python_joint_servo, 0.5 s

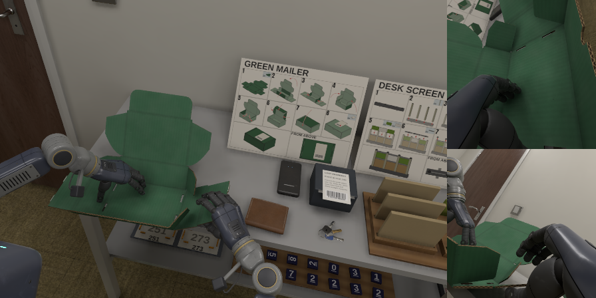R joints 92 35 -78 105 117 -45 -66, 498 -210 823, 62 61 -49, 41 28 87, 46, tips 14 14 124, 21 75 125, 4 75 125, -12 76 122, -28 78 109. L joints 30 81 -78 80 87 -62 -21, 564 39 764, 10 2 -99, -42 91 -2, 96, tips 15 13 123, 21 -105 124, 3 -105 124, -13 -106 122, -28 -104 102. Torso joints 341. Base. Camera -58 -279 1568, 73 4 -68, 12 -99 6
right.servo_j([1.605, 0.608, -1.366, 1.833, 2.047, -0.779, -1.147])
right.gripper.move(0.046)
right.move_thumb(0.014, 0.014, 0.124)
right.move_index(0.021, 0.075, 0.125)
right.move_middle(0.004, 0.075, 0.125)
right.move_ring(-0.012, 0.076, 0.122)
right.move_little(-0.028, 0.078, 0.109)
left.servo_j([0.529, 1.419, -1.360, 1.397, 1.510, -1.084, -0.360])
left.gripper.move(0.096)
left.move_thumb(0.015, 0.013, 0.123)
left.move_index(0.021, -0.105, 0.124)
left.move_middle(0.003, -0.105, 0.124)
left.move_ring(-0.013, -0.106, 0.122)
left.move_little(-0.028, -0.104, 0.102)
torso.move(0.341)
base.move(0.000, 0.000, 0.000)

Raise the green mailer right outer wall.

right.servo_j([1.408, 0.829, -1.248, 1.890, 2.065, -0.701, -0.994])
right.gripper.move(0.039)
right.move_thumb(0.016, 0.020, 0.125)
left.servo_j([0.524, 1.410, -1.369, 1.385, 1.512, -1.087, -0.372])
left.move_thumb(0.015, 0.012, 0.123)
left.move_middle(0.005, -0.107, 0.125)
left.move_ring(-0.012, -0.106, 0.122)
left.move_little(-0.028, -0.104, 0.103)
